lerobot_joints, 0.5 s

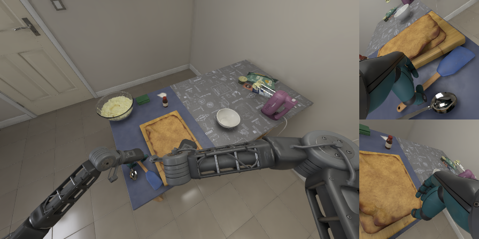R joints 87 21 -99 120 50 -101 119, 429 -7 945, 0 0 -100, 94 -34 0, 30, tips 15 24 124, 21 69 125, 4 70 125, -13 69 122. L joints 1 48 -19 119 56 -66 -20, 421 228 806, -5 6 -100, -61 79 8, 11, tips 17 -28 105, 18 -64 105, 6 -44 73, -10 -40 65. Torso joints 337. Base. Camera 232 3 1491, 58 3 -82, 5 -100 0
{"right_j1.pos": 86.8, "right_j2.pos": 20.6, "right_j3.pos": -99.1, "right_j4.pos": 119.6, "right_j5.pos": 49.9, "right_j6.pos": -101.2, "right_j7.pos": 118.7, "right_grip.pos": 32, "right_thumb_x.pos": 15.1, "right_thumb_y.pos": 24.2, "right_thumb_z.pos": 124.3, "right_index_x.pos": 21.1, "right_index_y.pos": 69.5, "right_index_z.pos": 125.5, "right_middle_x.pos": 4.2, "right_middle_y.pos": 69.7, "right_middle_z.pos": 125.2, "right_ring_x.pos": -13.0, "right_ring_y.pos": 69.3, "right_ring_z.pos": 121.9, "left_j1.pos": 1.1, "left_j2.pos": 48.3, "left_j3.pos": -19.3, "left_j4.pos": 118.7, "left_j5.pos": 56.3, "left_j6.pos": -66.0, "left_j7.pos": -20.2, "left_grip.pos": 11, "left_thumb_x.pos": 17.0, "left_thumb_y.pos": -27.9, "left_thumb_z.pos": 104.6, "left_index_x.pos": 17.9, "left_index_y.pos": -64.2, "left_index_z.pos": 105.4, "left_middle_x.pos": 6.2, "left_middle_y.pos": -43.6, "left_middle_z.pos": 72.7, "left_ring_x.pos": -10.0, "left_ring_y.pos": -40.4, "left_ring_z.pos": 64.6, "t1.pos": 337.2, "forward.pos": 0.0, "left.pos": 0.0, "turn_left.pos": 0.0}

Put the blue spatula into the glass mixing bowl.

{"right_j1.pos": 86.8, "right_j2.pos": 20.5, "right_j3.pos": -99.1, "right_j4.pos": 119.6, "right_j5.pos": 49.9, "right_j6.pos": -101.2, "right_j7.pos": 118.7, "right_grip.pos": 32, "right_thumb_x.pos": 15.0, "right_thumb_y.pos": 23.7, "right_thumb_z.pos": 124.5, "right_index_x.pos": 21.2, "right_index_y.pos": 69.7, "right_index_z.pos": 125.7, "right_middle_x.pos": 4.1, "right_middle_y.pos": 69.9, "right_middle_z.pos": 125.5, "right_ring_x.pos": -12.9, "right_ring_y.pos": 68.9, "right_ring_z.pos": 121.8, "left_j1.pos": -1.7, "left_j2.pos": 46.4, "left_j3.pos": -18.0, "left_j4.pos": 119.9, "left_j5.pos": 52.3, "left_j6.pos": -62.0, "left_j7.pos": -15.4, "left_grip.pos": 19, "left_thumb_x.pos": 17.0, "left_thumb_y.pos": -23.6, "left_thumb_z.pos": 106.5, "left_index_x.pos": 17.0, "left_index_y.pos": -70.5, "left_index_z.pos": 107.3, "left_middle_x.pos": 6.1, "left_middle_y.pos": -43.2, "left_middle_z.pos": 74.5, "left_ring_x.pos": -10.0, "left_ring_y.pos": -40.4, "left_ring_z.pos": 65.8, "t1.pos": 337.2, "forward.pos": 0.0, "left.pos": 0.0, "turn_left.pos": 0.0}
